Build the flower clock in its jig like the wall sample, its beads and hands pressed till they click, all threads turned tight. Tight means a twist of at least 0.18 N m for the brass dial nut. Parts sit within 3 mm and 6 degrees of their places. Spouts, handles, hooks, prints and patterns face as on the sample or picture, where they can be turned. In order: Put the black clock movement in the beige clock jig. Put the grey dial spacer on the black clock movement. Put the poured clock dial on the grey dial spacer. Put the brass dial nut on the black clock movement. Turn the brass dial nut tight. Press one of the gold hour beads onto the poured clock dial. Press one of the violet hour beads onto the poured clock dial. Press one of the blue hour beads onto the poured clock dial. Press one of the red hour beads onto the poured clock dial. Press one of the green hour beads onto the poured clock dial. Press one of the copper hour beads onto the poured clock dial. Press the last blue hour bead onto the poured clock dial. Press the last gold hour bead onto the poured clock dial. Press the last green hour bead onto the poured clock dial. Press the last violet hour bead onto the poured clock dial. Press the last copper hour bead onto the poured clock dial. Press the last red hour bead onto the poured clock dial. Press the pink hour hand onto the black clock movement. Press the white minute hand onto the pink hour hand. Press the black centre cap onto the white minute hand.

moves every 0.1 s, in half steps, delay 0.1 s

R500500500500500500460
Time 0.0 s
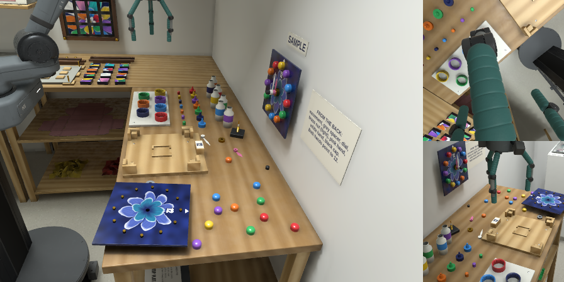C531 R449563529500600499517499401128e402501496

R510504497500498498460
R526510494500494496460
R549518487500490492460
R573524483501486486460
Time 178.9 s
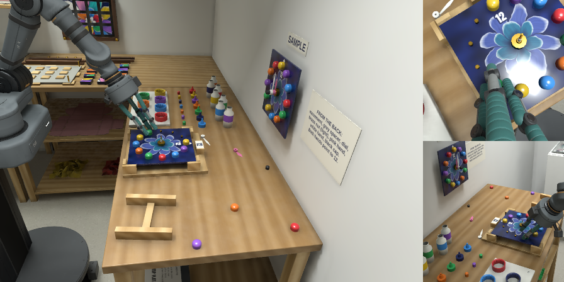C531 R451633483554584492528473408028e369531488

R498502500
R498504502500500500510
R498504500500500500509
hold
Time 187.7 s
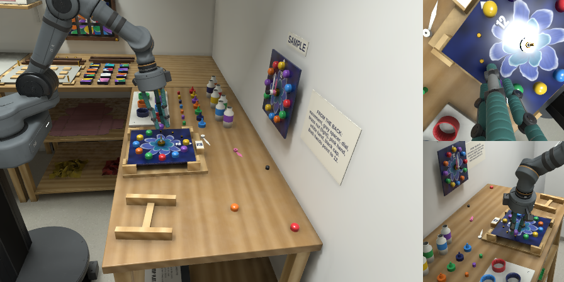C531 R463630488523597488505487401027e394531488

R502520498
R500514500
R500508500
hold
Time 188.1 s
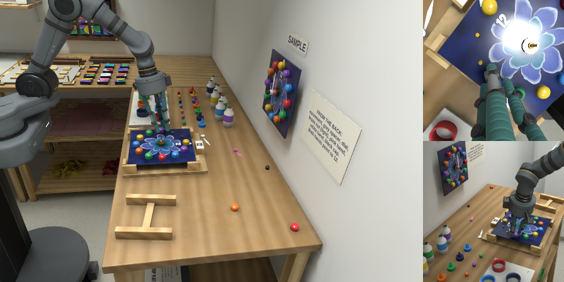C531 R463633487523597488505487401027e396532488

R500500500
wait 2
R500506500
R500514500
R500516500
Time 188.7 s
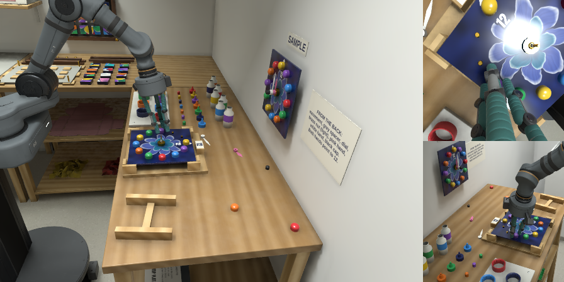C531 R463634487523597488505487401027e396532488

R500522500
R500526500
R500528498
hold
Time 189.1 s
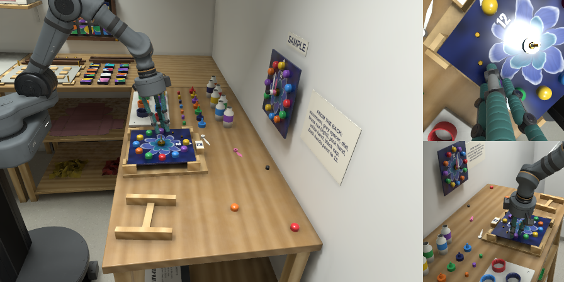C531 R463634487524596488505487401027e396532488

hold
R500520500
R500512500
R500502500
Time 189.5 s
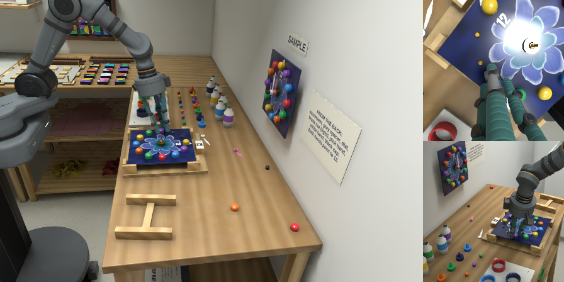C531 R463634487524596489505487401027e396532488

R500496498
R500494498
R500494500
R500496500
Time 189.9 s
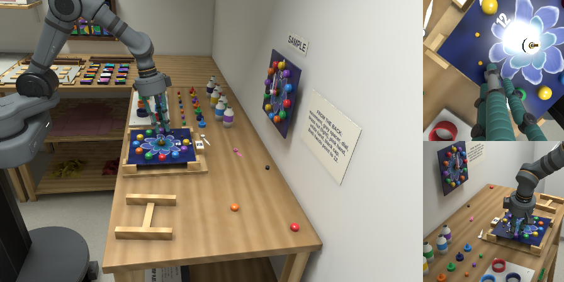C531 R463634487523597489505488401027e396532488

hold
hold
R500502500
R500504500498500500510
R500504500
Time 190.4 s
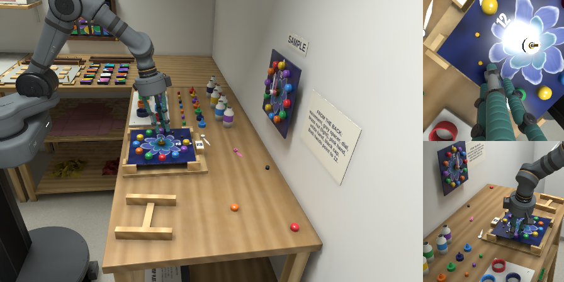C531 R463634487523597489505488401027e396532488

hold
hold
R500498500
R500484500
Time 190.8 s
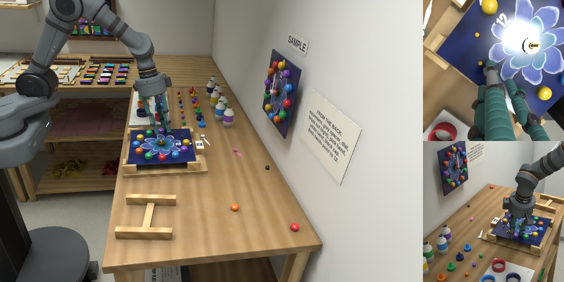C531 R463634487523597488505487401037e396532488

R502466496500498498505
R517454477500496498500
R533450454500496498500
R550464433500496498500
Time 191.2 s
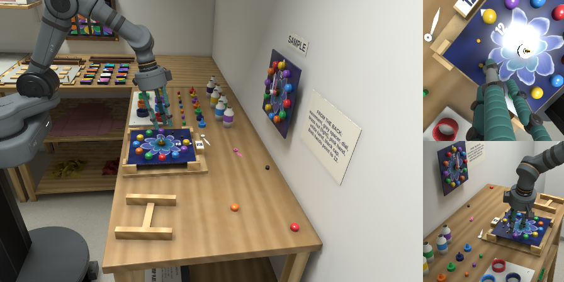C531 R465626484525596488506486401042e394531486

R559480424500494498500
R563494418500494498500
R563502416498494498500
R563510416498494496500
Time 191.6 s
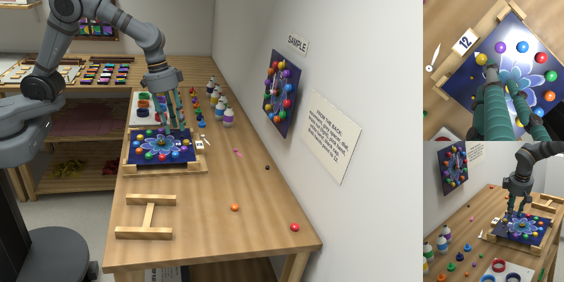C531 R478623468526596489510486401042e402531478

R563514418500494496500
R563516418500494496500
R561516418500494496500
R561516418500494494500
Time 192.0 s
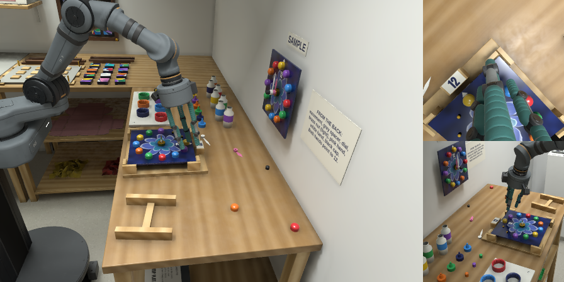C531 R491626450527596490514485402042e414536467

R561516418498494494500
R561516418498494496500
R563518418500494496500
R563518418500494494500
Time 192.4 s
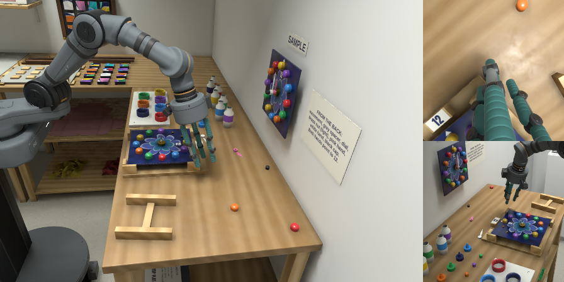C531 R505629432530595490519484403042e426542455

R561516420500494494500
R561516420500494494500
R561516420498494496500
R559516424498496496500
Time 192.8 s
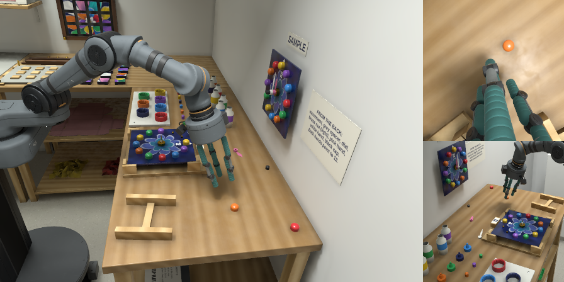C531 R518633415532594491522483404042e437553440

R552516435500496496500
R535516456500496496500
R519516477
R510510493
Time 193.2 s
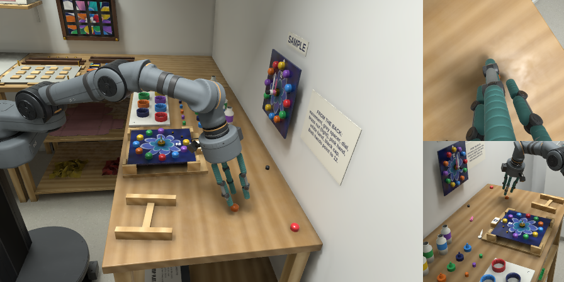C531 R527637403534594492525482405042e446567427

hold
hold
hold
R502500500
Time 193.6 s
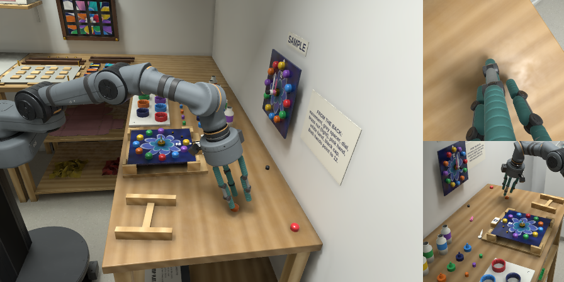C531 R528638402534594491525482405042e446569426

hold
hold
R500516502
R502530504
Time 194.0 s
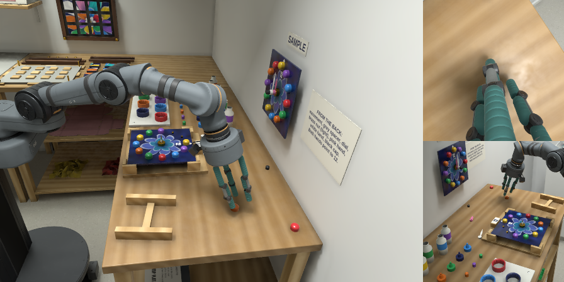C531 R528638402535593491525482405042e446569426

R504532504
R504526502
R500516502
hold
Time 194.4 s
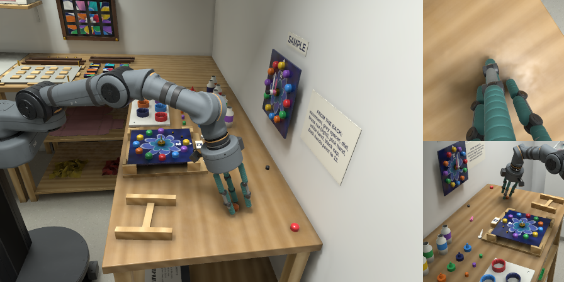C531 R528644403534594491525482405042e447571427

R500500500
hold
R500500498500500500484
hold
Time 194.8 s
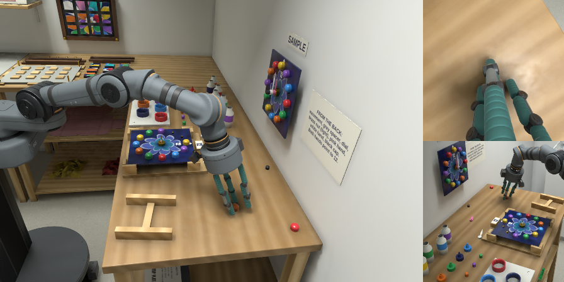C531 R528645403534593491525482405042e447571427

R500500500
hold
hold
hold
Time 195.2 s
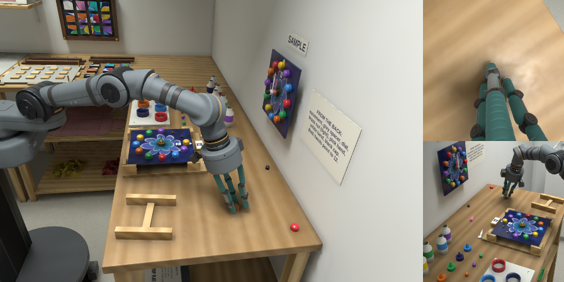C531 R528644403535593491525482405029e447571427

R500500500500500500496
hold
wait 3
R500482500500496500490
R498466504500490500500
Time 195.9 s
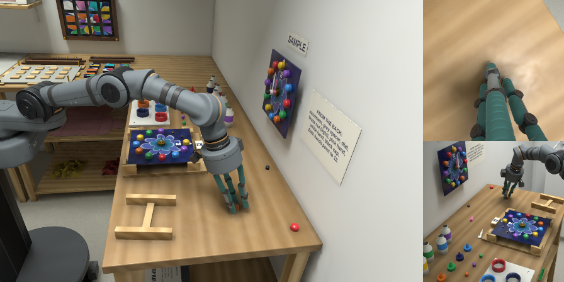C531 R528644403535593491525482405029e447571427

R482458529500480500500e481456517
R466462558500472500500e466432540
R451468581500468500500
R445474588500466502500
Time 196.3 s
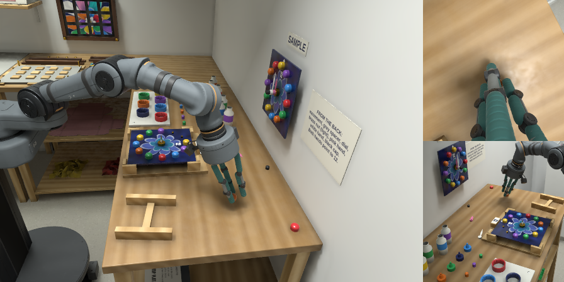C531 R525637409536593496538482409028e443562430

R441478588500466502500
R441480590500464502500
R442480592500464502500
R441482590500464502500
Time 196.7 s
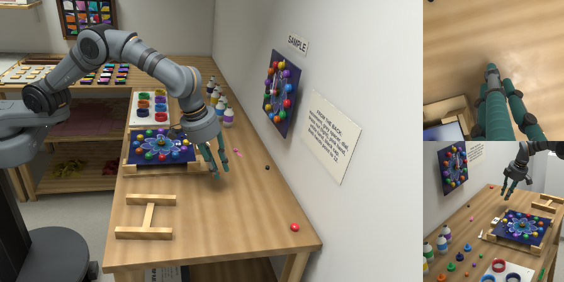C531 R513632428537593505559481422028e432547441

R441484590500464504500
R442486592500464504500
R442490594500464502500
R442494594500464502500
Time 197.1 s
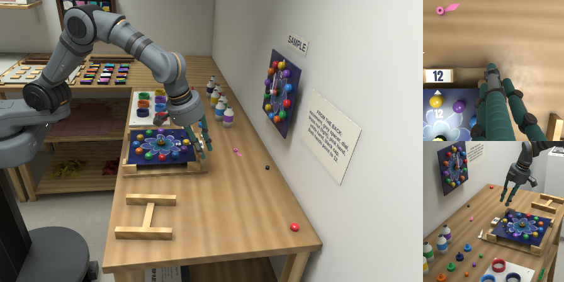C531 R500628447533593514578481440028e422538450

R442498594502464502500
R442500592502464502500
R442502592500464502500
R442500592500466502500
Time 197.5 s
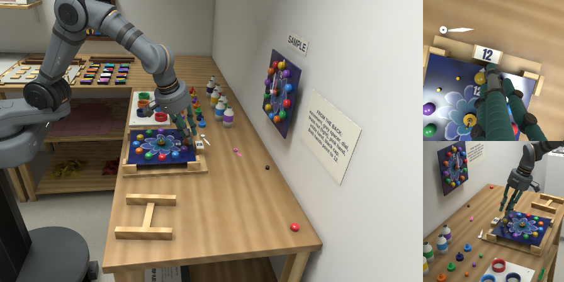C531 R487627467529593523591481463028e414532458

R445500588500468502500e474492540
R453502575500470502500e480494535
R467508550500480502500
R484512525500490502500
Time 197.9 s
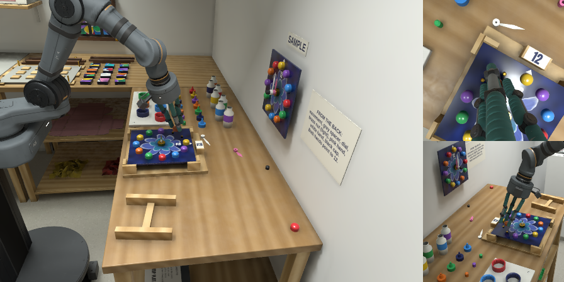C531 R476627485522593528597481486028e408530466

R495510510
R498506504502498500500
hold
hold
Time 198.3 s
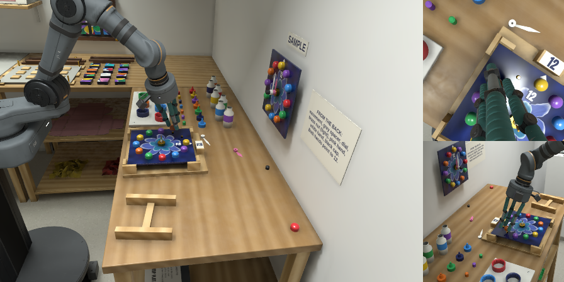C531 R473629489520593530598482491028e408530468

hold
hold
R500510500
R500520500
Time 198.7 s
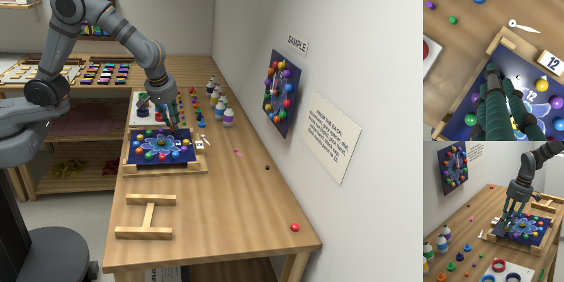C531 R473629489520593530598482491028e408530468

R500520500
R500514500
R500508500
hold
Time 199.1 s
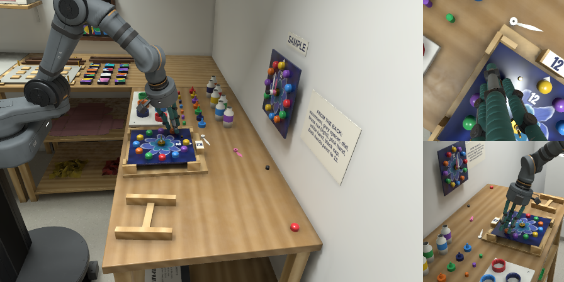C531 R473633489520593530598482491028e410531468

hold
hold
R500506500
R500514500
R500518500
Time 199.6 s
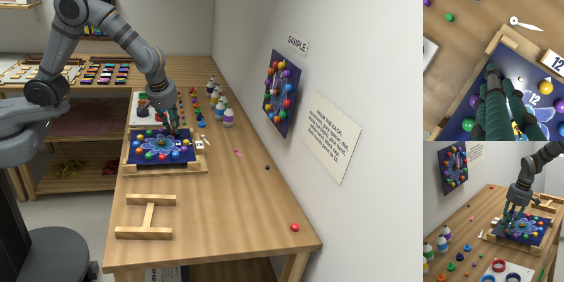C531 R473633489520593530598482491028e410531468

R500524500
R500528500498500502500
R500528500
R500530500
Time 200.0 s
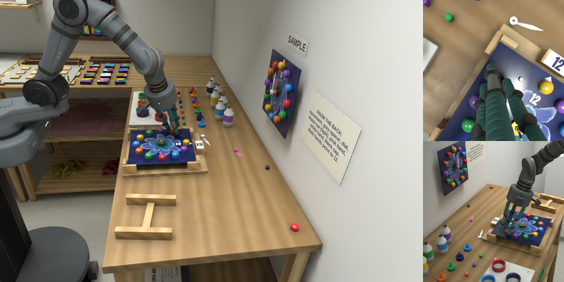C531 R473634489521593530598481490028e411531468

hold
hold
hold
R500520500
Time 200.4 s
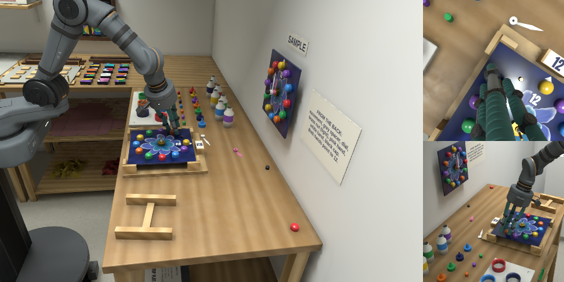C531 R473634489522593530598481490028e410531468

R500510500
R500502500
R500494500
hold
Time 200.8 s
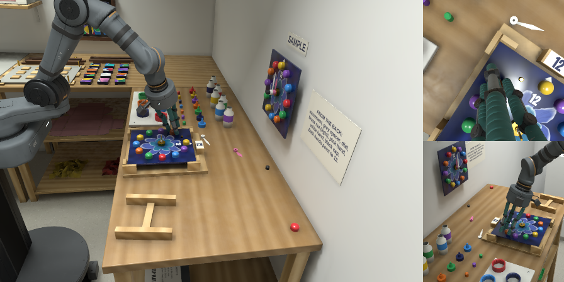C531 R473634489521593529598481491028e410531468

R500494500
hold
hold
R500502500
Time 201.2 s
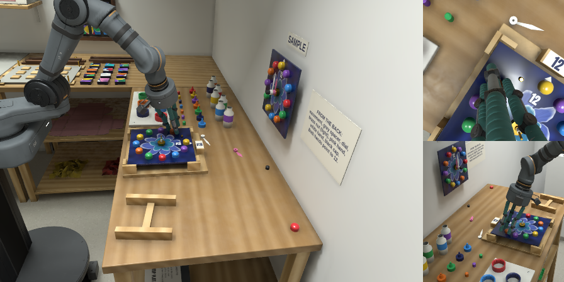C531 R473633489520593530598482491028e410531468

R500506500500500500510
R500506500500500500509
hold
hold
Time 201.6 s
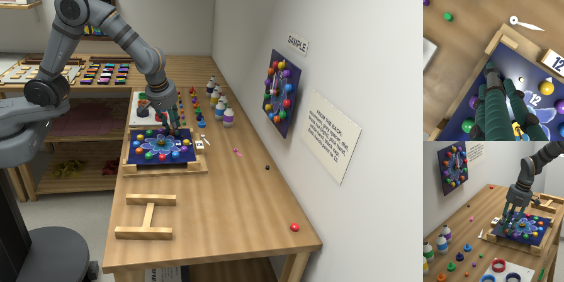C531 R473634489520593529598482491036e410531468

R500498500
R500482500498498498500
R504466496494496496505
R522466471487492491500
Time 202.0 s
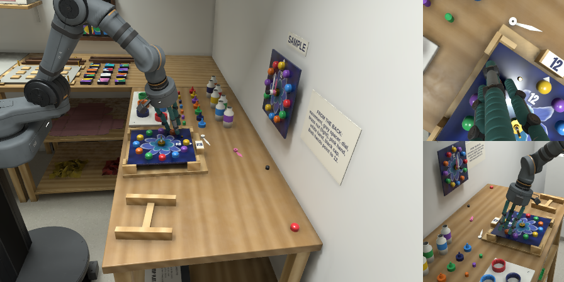C531 R474632488521594529598481492037e409531468

R547478443481488485500
R563492422477488483500
R571498415475488484500
R571500415477486481500
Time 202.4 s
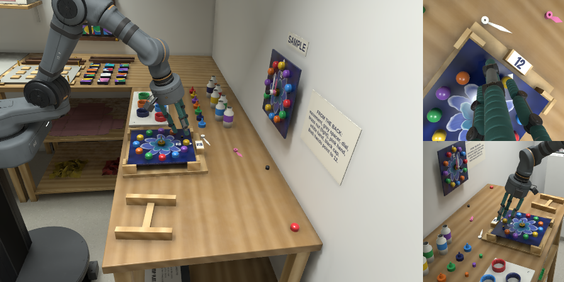C531 R484627476529594517595470503042e410530466

R571500413477486481500
R573502411475488482500
R573504413475488482500
R571506413477486481500
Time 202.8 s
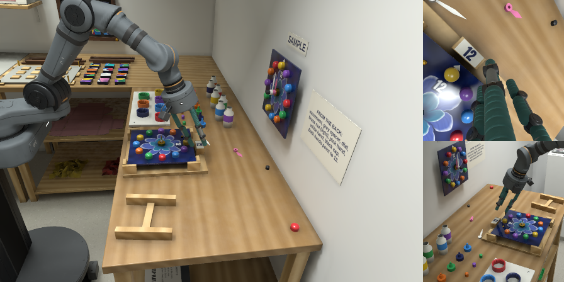C531 R500628457539592504590461519042e417534460

R571508413477486481500
R571510413475488482500
R571512415475488482500e534532474
R571512413477488479500e534536470
